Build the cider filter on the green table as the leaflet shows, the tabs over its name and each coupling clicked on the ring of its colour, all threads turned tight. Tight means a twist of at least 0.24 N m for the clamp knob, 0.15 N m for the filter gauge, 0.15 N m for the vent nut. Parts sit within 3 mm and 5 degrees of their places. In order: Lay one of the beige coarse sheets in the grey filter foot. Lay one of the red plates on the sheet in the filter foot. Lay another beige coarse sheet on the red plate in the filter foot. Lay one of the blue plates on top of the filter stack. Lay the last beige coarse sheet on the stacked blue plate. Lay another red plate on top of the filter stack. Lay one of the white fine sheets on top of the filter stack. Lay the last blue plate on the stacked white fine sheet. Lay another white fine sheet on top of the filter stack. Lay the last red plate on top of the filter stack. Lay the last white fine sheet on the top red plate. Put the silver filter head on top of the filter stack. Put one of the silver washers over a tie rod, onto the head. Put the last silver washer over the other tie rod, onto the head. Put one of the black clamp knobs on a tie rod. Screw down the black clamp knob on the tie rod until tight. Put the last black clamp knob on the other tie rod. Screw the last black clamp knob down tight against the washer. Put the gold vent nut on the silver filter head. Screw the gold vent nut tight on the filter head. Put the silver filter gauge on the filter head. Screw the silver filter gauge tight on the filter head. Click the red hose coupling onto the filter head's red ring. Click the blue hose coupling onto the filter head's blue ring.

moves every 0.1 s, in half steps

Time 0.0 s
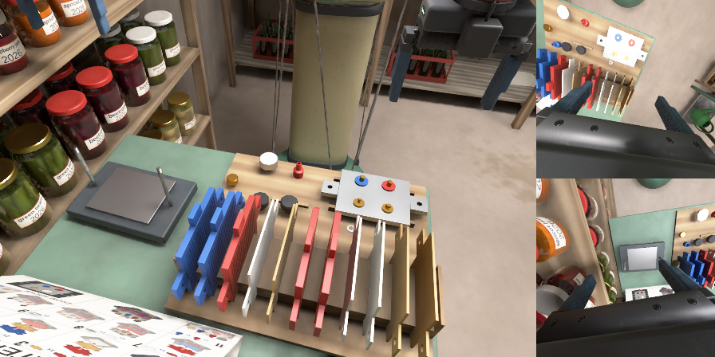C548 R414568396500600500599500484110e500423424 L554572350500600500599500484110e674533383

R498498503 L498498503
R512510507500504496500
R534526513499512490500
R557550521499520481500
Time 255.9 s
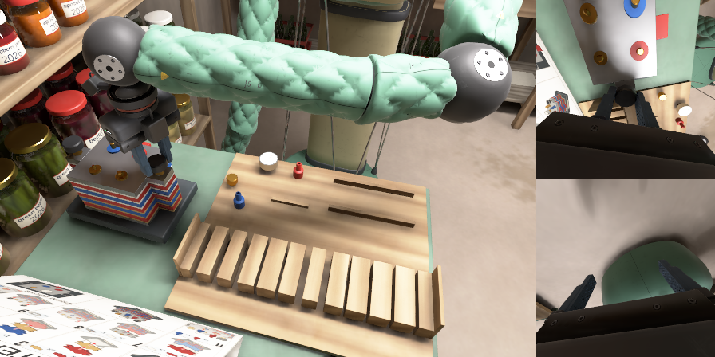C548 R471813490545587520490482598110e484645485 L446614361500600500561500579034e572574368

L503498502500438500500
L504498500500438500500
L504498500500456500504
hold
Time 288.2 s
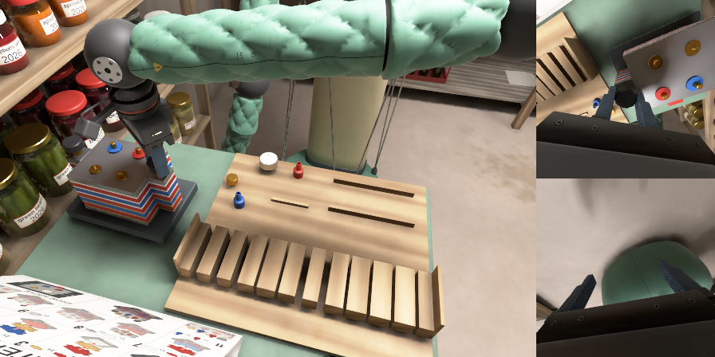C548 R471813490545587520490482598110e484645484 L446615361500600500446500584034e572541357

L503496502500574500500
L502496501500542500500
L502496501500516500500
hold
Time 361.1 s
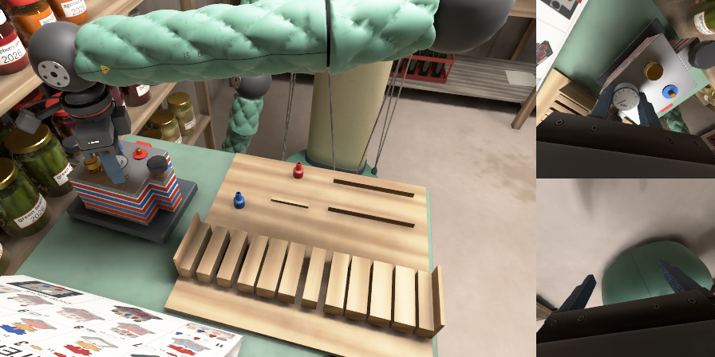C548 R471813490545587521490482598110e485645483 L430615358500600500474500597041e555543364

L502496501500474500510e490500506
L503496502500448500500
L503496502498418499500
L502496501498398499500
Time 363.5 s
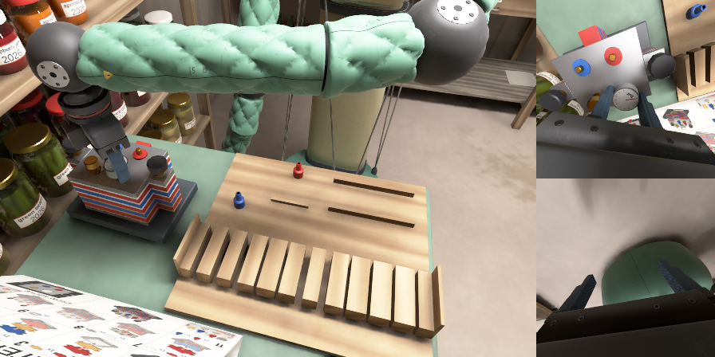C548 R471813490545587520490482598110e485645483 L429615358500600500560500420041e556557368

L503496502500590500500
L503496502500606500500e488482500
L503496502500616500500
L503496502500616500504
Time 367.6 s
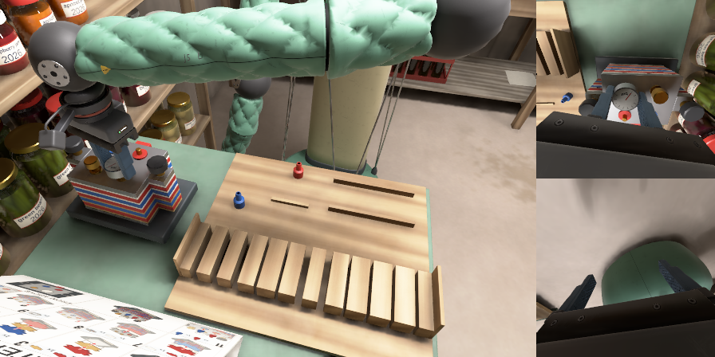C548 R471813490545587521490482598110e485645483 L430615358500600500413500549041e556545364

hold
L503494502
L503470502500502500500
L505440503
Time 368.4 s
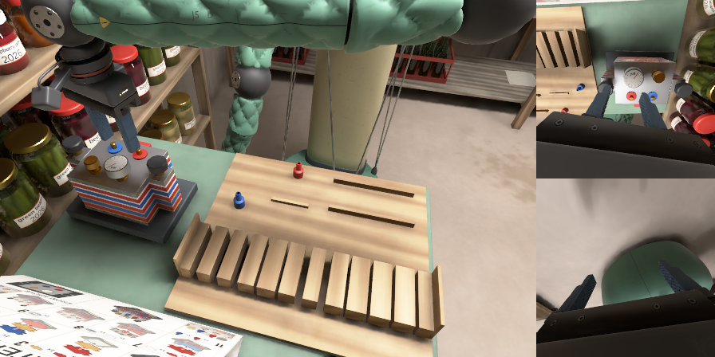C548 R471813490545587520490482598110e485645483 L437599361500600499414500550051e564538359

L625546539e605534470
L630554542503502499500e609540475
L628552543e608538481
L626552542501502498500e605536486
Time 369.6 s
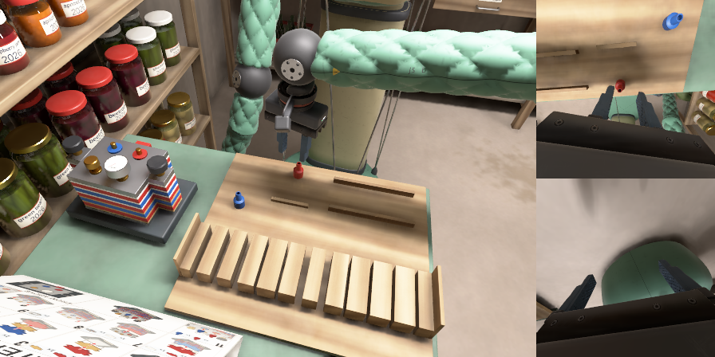C548 R471813490545587520490482598110e484645484 L510631384500600500416500554040e630554354

L518526508501502498500
L504510505
L498498503500500500500
hold
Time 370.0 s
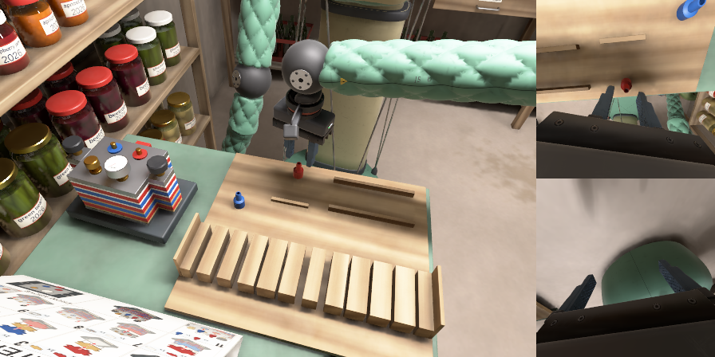C548 R471813490545587521490482598110e484645484 L513634385500600500416500554040e632555355

hold
hold
L499498502
L497500501
L495502501
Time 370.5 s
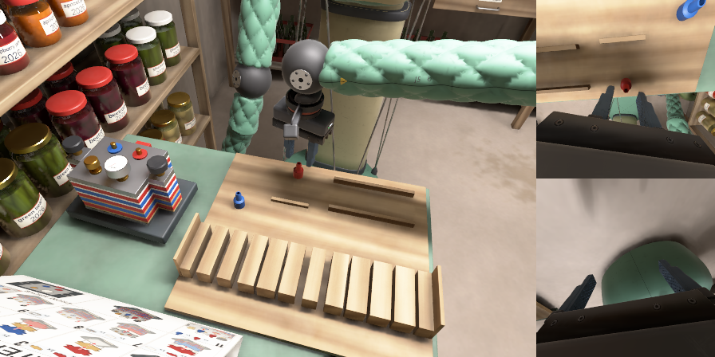C548 R471813490545587521490482598110e484645484 L513635385500600500416500554040e632555355

hold
hold
hold
L501520503
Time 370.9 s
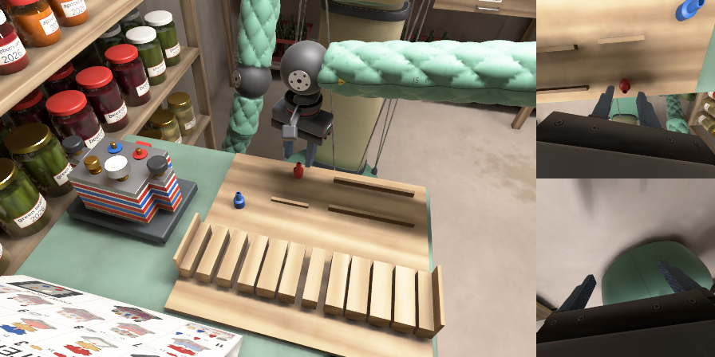C548 R471813490545587521490482598110e484645484 L512635385500600500416500554040e632556355

L501542503
L501554503
L501546503
L501528503
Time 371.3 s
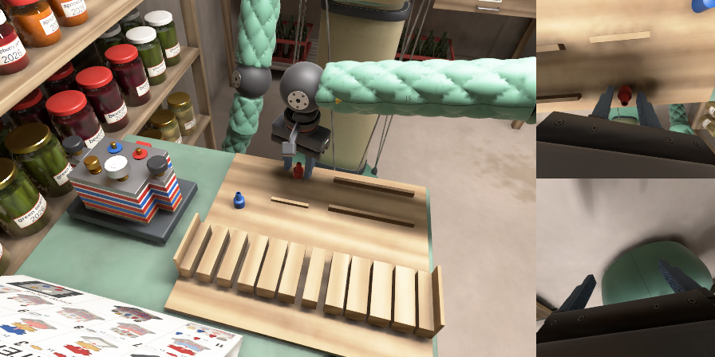C548 R471813490545587521490482598110e484645484 L512646385500600500416500554040e631561357

L501508503500500500460
hold
hold
hold
hold
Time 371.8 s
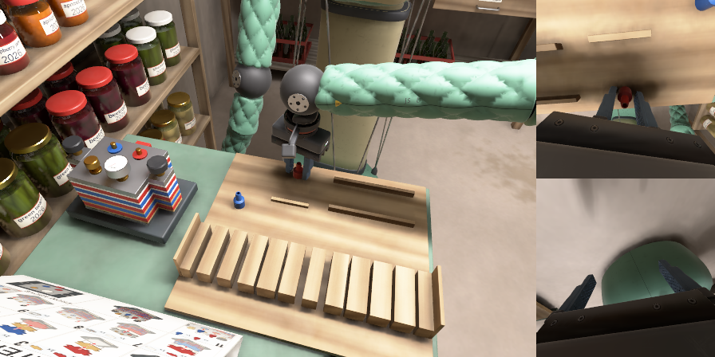C548 R471813490545587521490482598110e484645484 L512646385500600500416500554022e631561357

hold
L499494502
L495474501
L484452500
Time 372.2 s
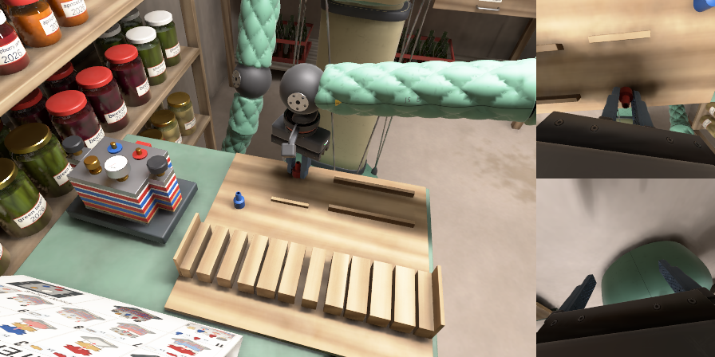C548 R471813490545587521490482598110e484645484 L512644385500600500416500554022e631561357

L447444493
L406446488
L382450485
L373448485e379480493
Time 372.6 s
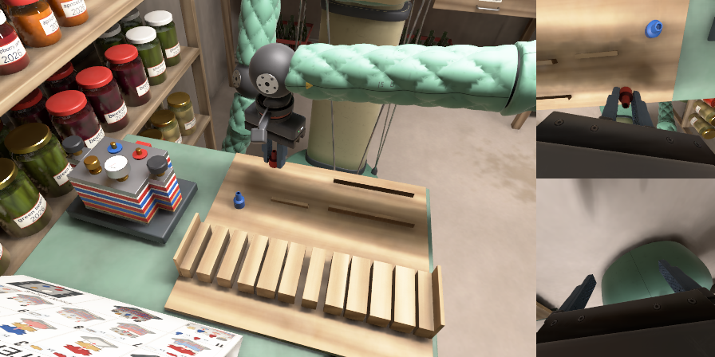C548 R471813490545587521490482598110e484645484 L496634383500600500416500554022e616557354

L375448484e381478499
L376446482e382478504
L375446484e381482510
L378448483e385482515
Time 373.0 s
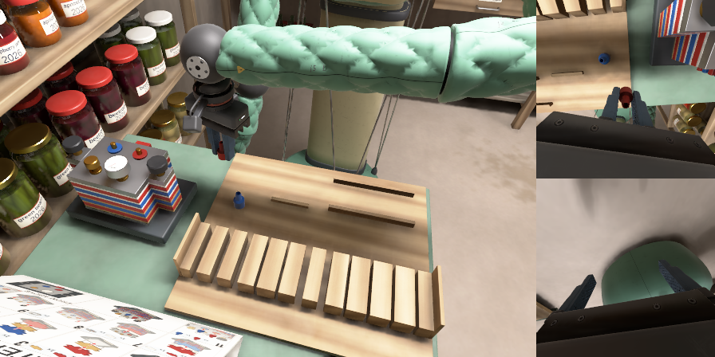C548 R471813490545587521490482598110e484645484 L470624379501600501416500554022e592552355

L376446482e385476520
L376448482
L384450482
L392454484
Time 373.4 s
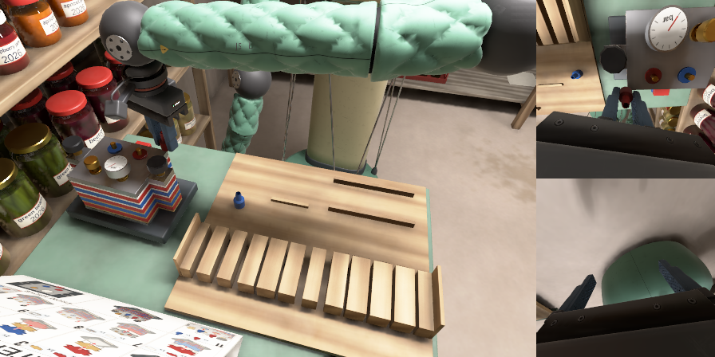C548 R471813490545587520490482598110e485645483 L444613375501600501416500554022e569547359

L428480489
L464504495
L490510497
hold
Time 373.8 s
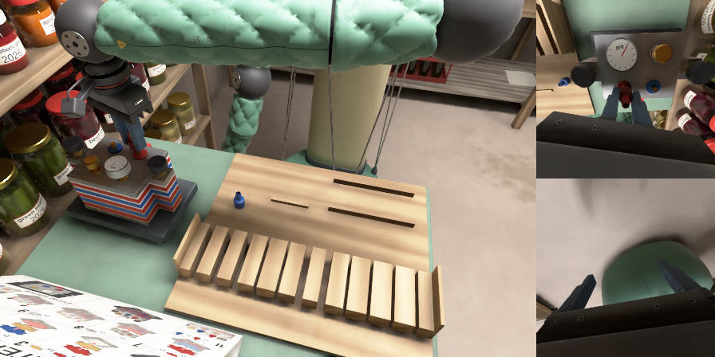C548 R471813489545587520490482598110e485645483 L433613373501600500416500554022e559546363

hold
hold
hold
hold
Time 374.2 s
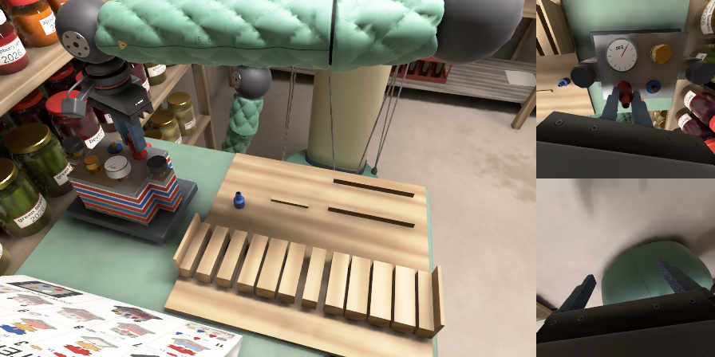C548 R471813490545587520490482598110e485645483 L433613373500600500416500554022e559546363

L504496500
L507496500
hold
hold
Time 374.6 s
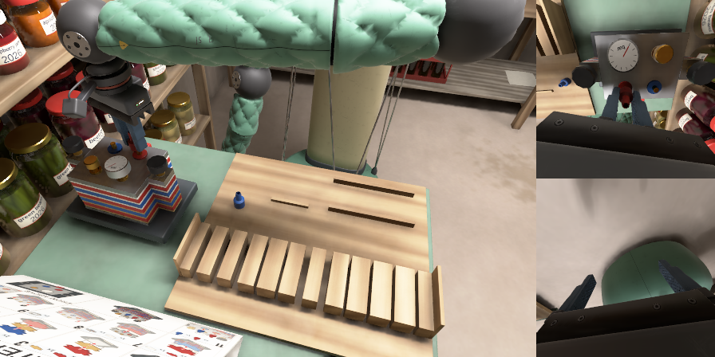C548 R471813490545587520490482598110e485645483 L434613373500600500416500554022e559546363

hold
hold
L503502502
L503506502
L503508502
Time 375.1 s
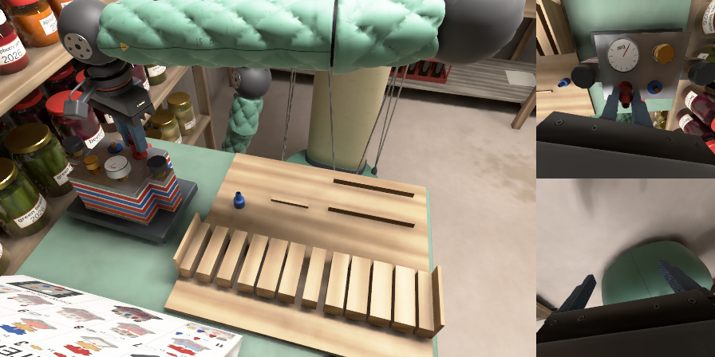C548 R471813490545587520490482598110e485645483 L434613373500600500416500554022e559547363

L503508502
hold
L502496501
hold
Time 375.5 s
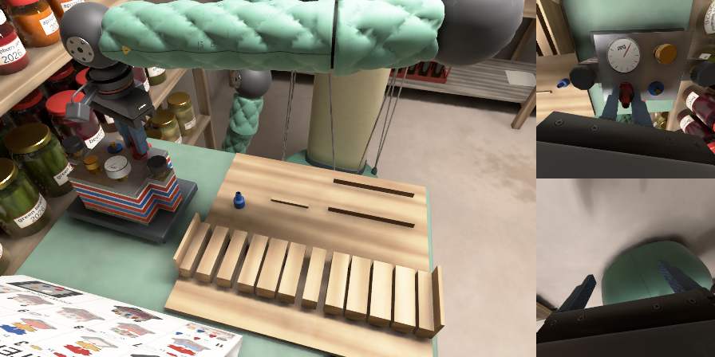C548 R471813490545587521490482598110e485645483 L434614373501600500416500554022e559547363

L502492501
hold
hold
hold
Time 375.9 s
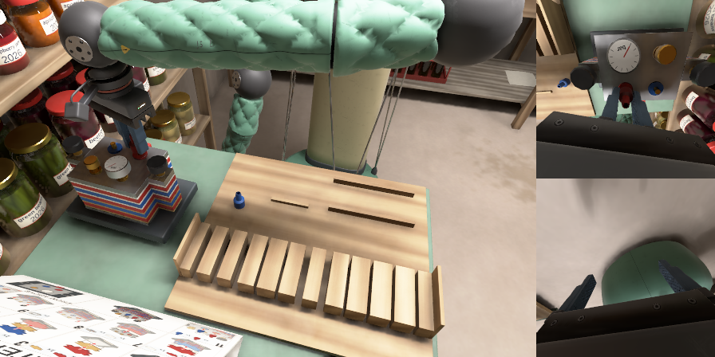C548 R471813490545587520490482598110e485645483 L434614373501600500416500554022e559547363

hold
L503500502
L503506502
L503510502
L502516501
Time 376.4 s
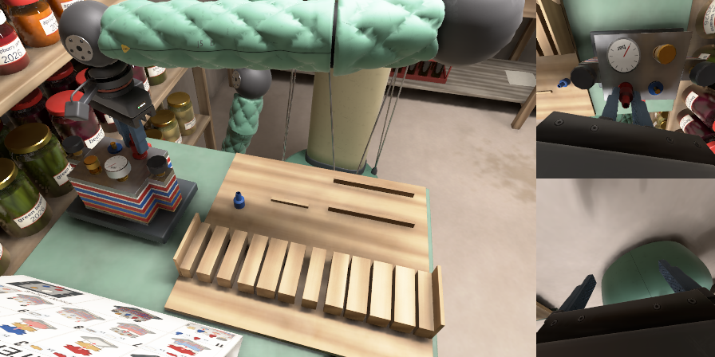C548 R471813490545587520490482598110e485645483 L434614373500600500416500554022e559547363

L502520501
L502514501
L502518501
L502522501
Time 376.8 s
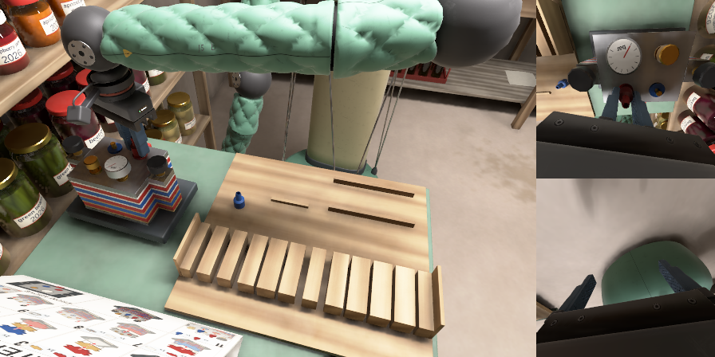C548 R471813490545587520490482598110e485645484 L434616373500600500416500554022e559548364

L502524501
L502524501
L502524501
hold
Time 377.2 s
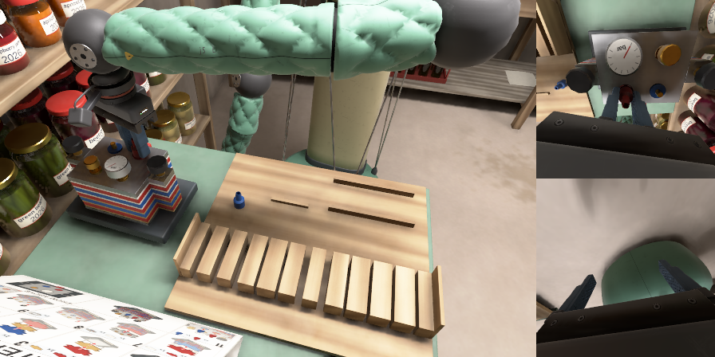C548 R471813490545587520490482598110e484645484 L434617373500600500416500554022e559549364

hold
L502516501
L502508501
L502500501
L501494503
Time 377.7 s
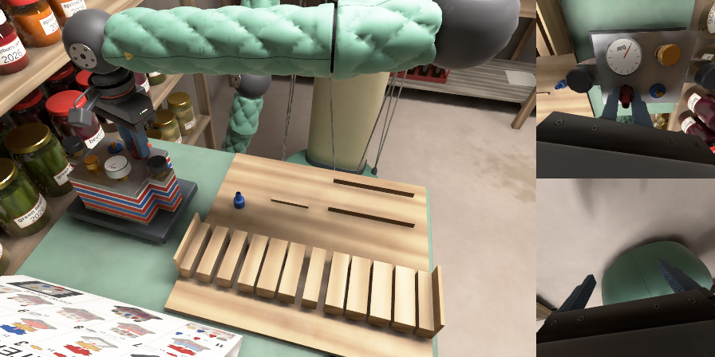C548 R471813490545587521490482598110e484645484 L434617373500600500416500554022e559549364

L501492503
hold
hold
L503494502
hold
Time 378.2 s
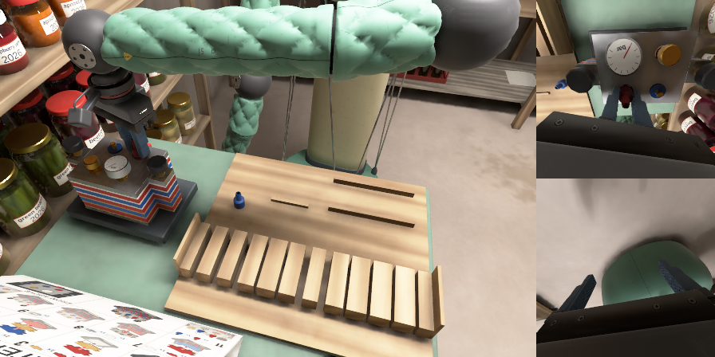C548 R471813489545587520490482598110e485645483 L434617373501600500416500554022e559549363

hold
hold
L503496502
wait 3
L503496502500500500510
hold
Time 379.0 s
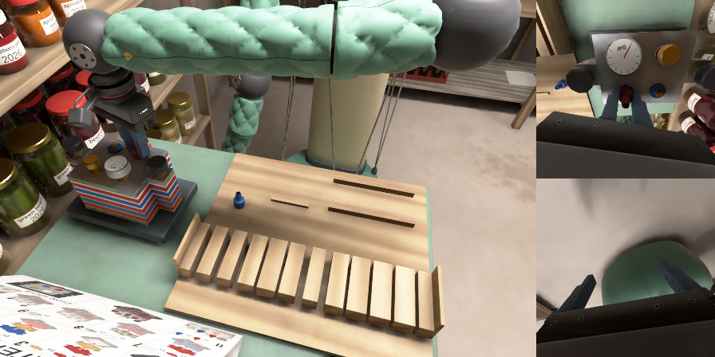C548 R471813490545587520490482598110e485645483 L434617373500600500416500554023e560549363

hold
hold
hold
L502480501
L502454501
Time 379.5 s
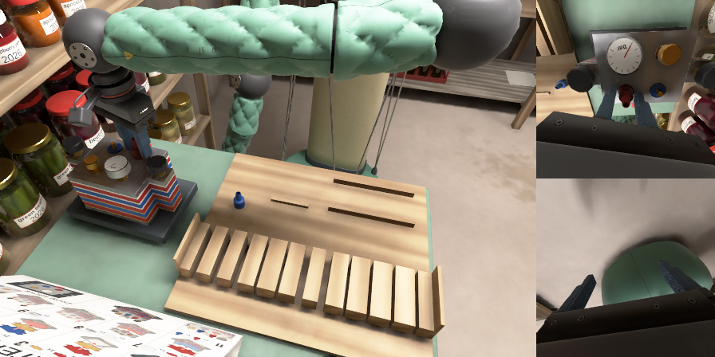C548 R471813490545587521490482598110e485645483 L434616373501600500416500554032e560548363

L504428500
L511418501
L540452495
L575510485500500500508e564510477
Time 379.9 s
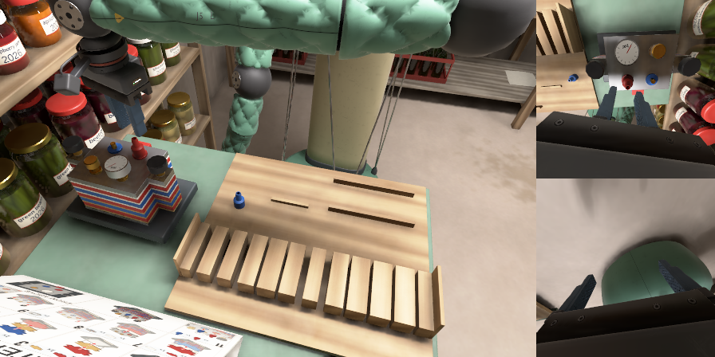C548 R471813490545587520490482598110e485645483 L437602373500600500416500554032e563542361

L604556479e591532474
L609568479e595538478
L612572481e598538482
L608568484
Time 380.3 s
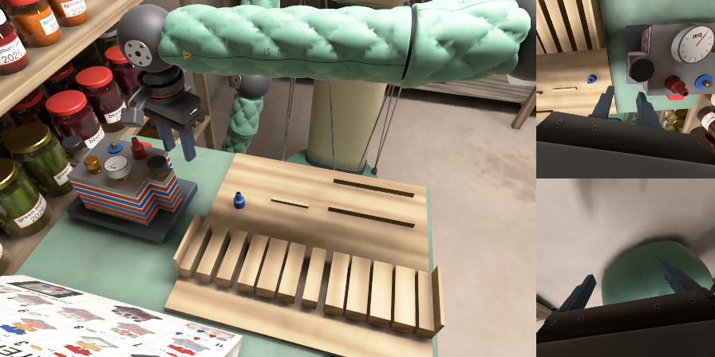C548 R471813490545587521490482598110e485645483 L458615368500600500416500554040e583548355

L609570482500500500500
L603566481
L580560486
L548550493
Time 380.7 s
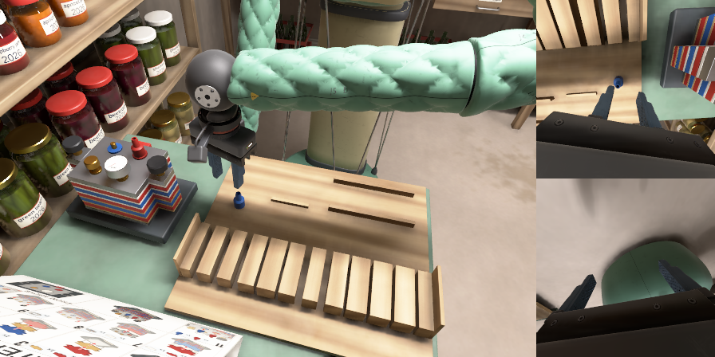C548 R471813490545587520490482598110e485645484 L478629364500600500416500554040e602555354

L522534499
hold
L502500501
hold
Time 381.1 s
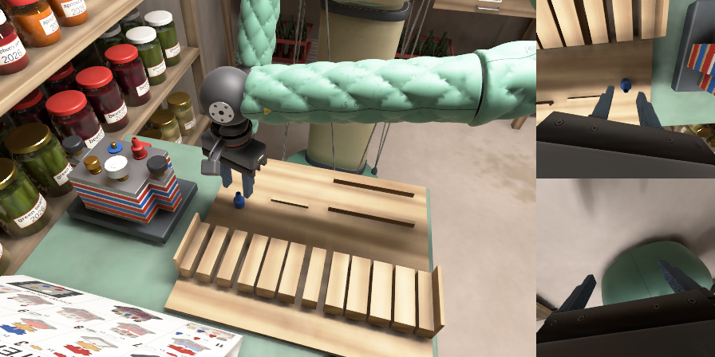C548 R471813490545587521490482598110e485645484 L481634364500600500416500554040e605557355

hold
L502510501
L501532503
L502550504
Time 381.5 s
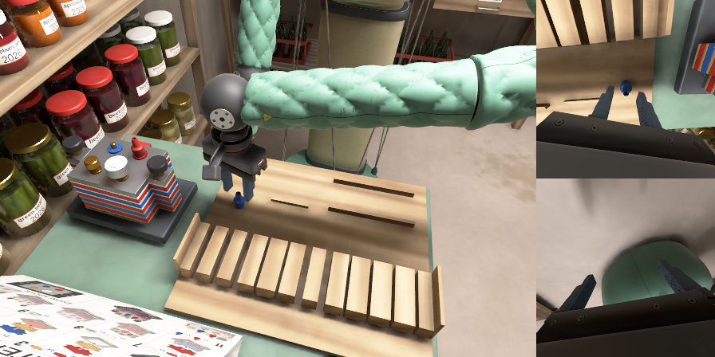C548 R471813490545587521490482598110e485645484 L481639364500600500416500554040e604559355

L501552503
L502534501
L501516503500500500460
hold
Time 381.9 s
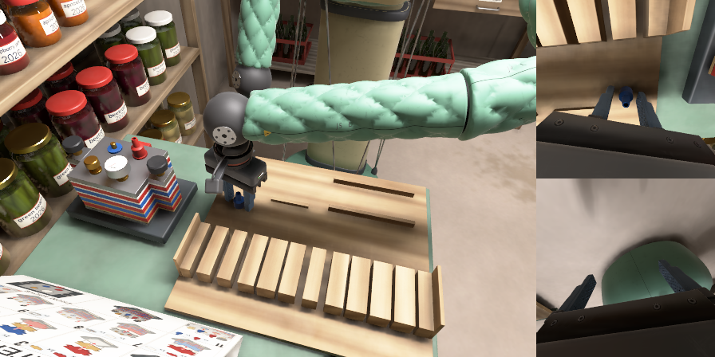C548 R471813490545587521490482598110e485645484 L481645364500600500416500554039e604563357

hold
hold
hold
L502482501e495490497
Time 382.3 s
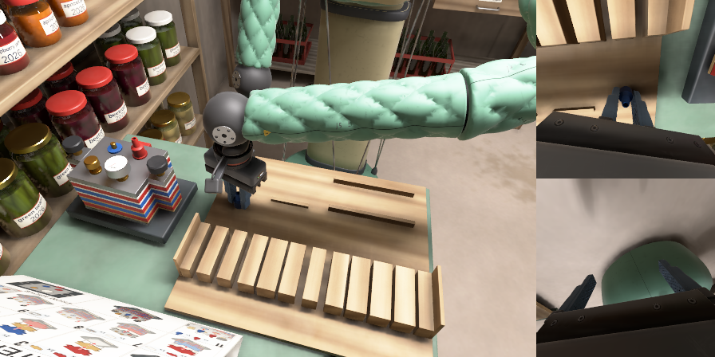C548 R471813490545587521490482598110e485645484 L481645364500600500416500554022e604563357

L502458501e498476492
L502424501
L502396501
L493378505
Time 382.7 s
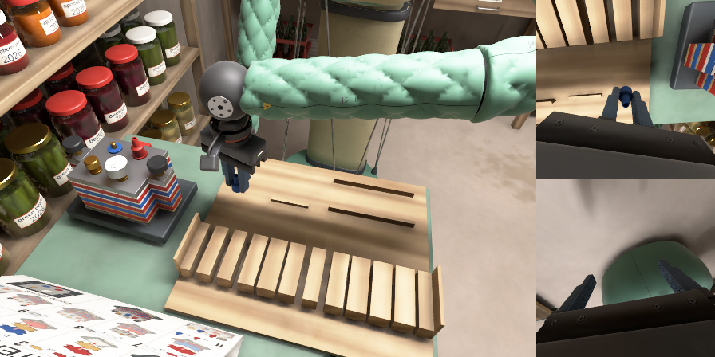C548 R471813489545587520490482598110e485645483 L481629364500600500416500554022e605556354

L477378508
L448392514
L417416520e414460501
L393444526
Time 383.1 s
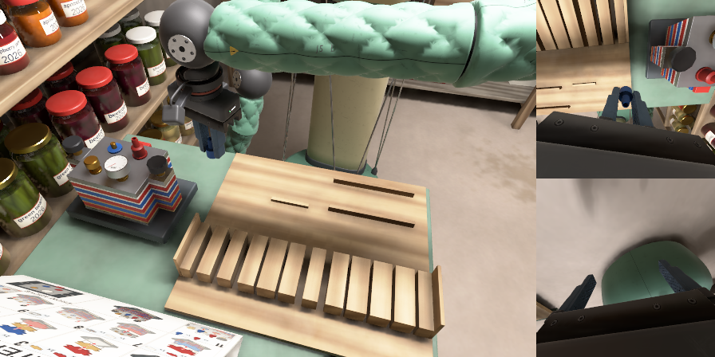C548 R471813490545587521490482598110e485645483 L468609367500600500416500554022e595546353

L383464528
L380474528
L379476530
L382476529
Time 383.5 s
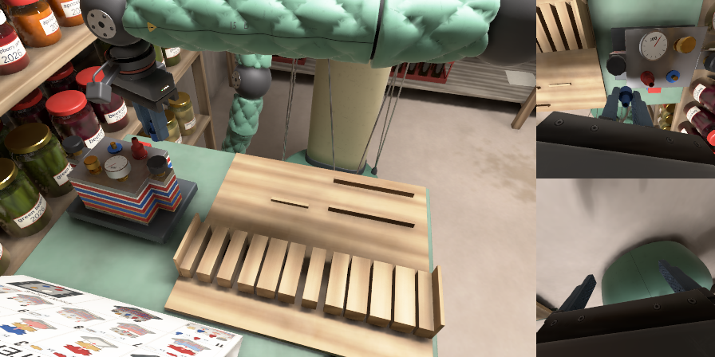C548 R471813490545587521490482598110e485645483 L443605372501600501416501554022e571543358

L382478529e378490548
L396496526e389494549
L419522521
L452540512
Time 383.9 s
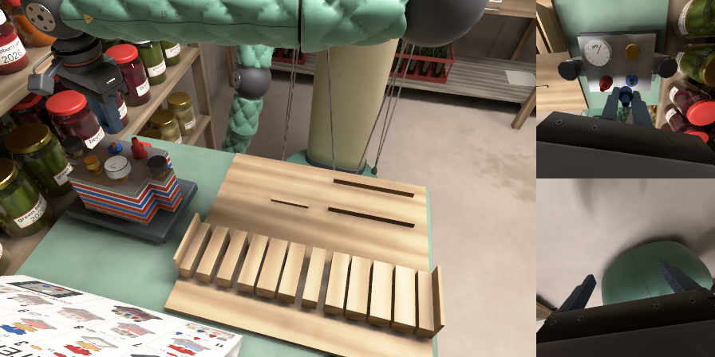C548 R471813490545587520490482598110e485645483 L423606377501600500416501554022e550542367

L478544506
L497532501
hold
L502500501
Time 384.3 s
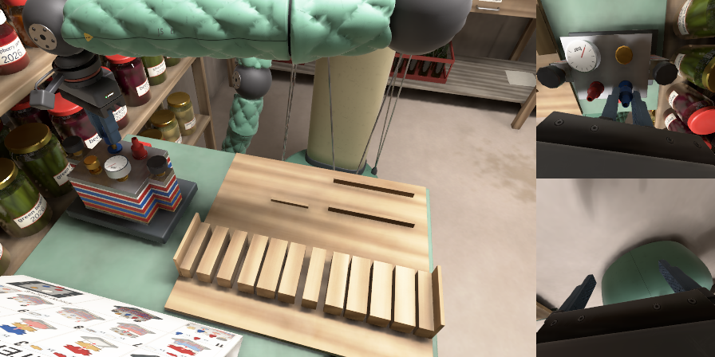C548 R471813489545587521490482598110e485645483 L421612377500600500416500554022e547546369

hold
hold
hold
L504498500
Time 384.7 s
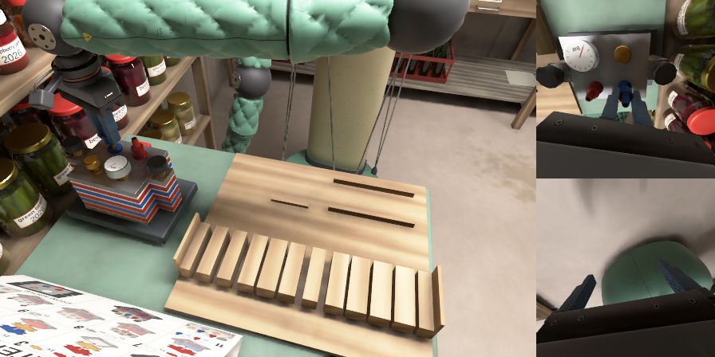C548 R471813490545587520490482598110e485645483 L420612377500600500416500554022e546546370

L505500499
L507504500
L504506500
L503506502
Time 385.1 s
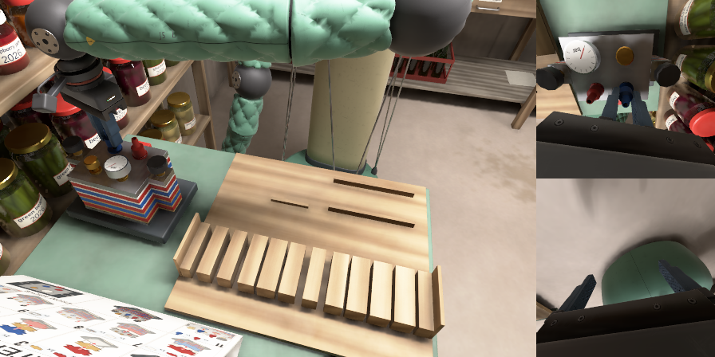C548 R471813490545587520490482598110e485645483 L421613377500600500416500554022e547547369

L502506501
L503508502
hold
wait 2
L504504500
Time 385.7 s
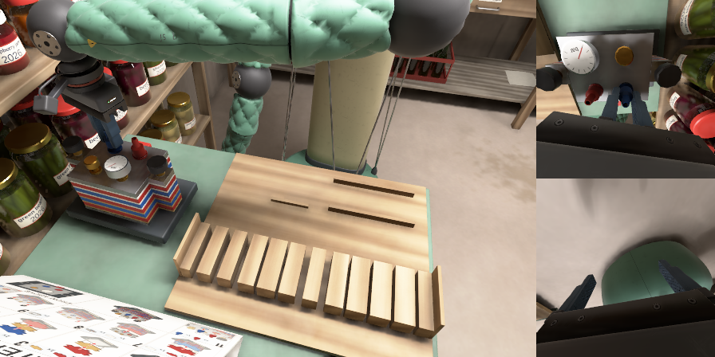C548 R471813490545587521490482598110e485645483 L421614377500600500416500554022e547547370

L504510500
L504514500
L504516500
L504518500
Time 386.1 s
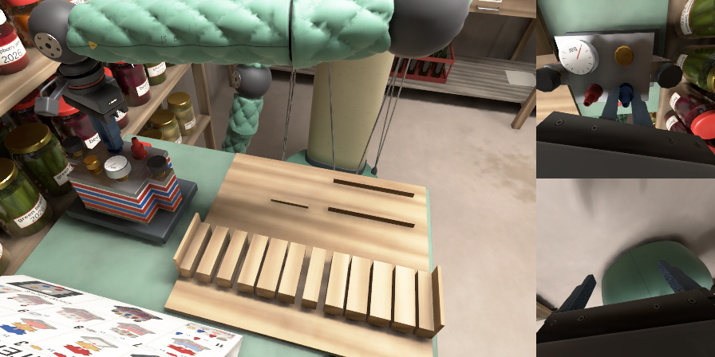C548 R471813490545587520490482598110e485645483 L421615377500600500416500554022e547548370

L504522500
L504526500
L504528500
L504526500
